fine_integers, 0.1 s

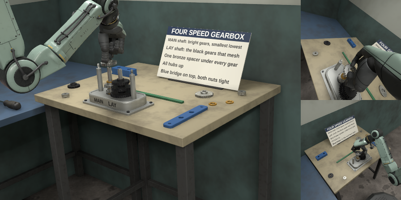R 516 27 151, -6 9 -99, 84 55 0, 9, tips 22 35 129, 24 74 131, 8 54 76, -13 51 67. Base. Camera -426 -1104 494, 67 67 -32, 69 -72 -6
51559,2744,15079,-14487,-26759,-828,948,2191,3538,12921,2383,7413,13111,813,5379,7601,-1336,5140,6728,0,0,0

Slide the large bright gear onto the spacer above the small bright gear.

51564,2733,15012,-14493,-26761,-825,0,2388,5142,12192,2666,5895,12303,814,5382,7594,-1331,5056,6786,-13,0,0
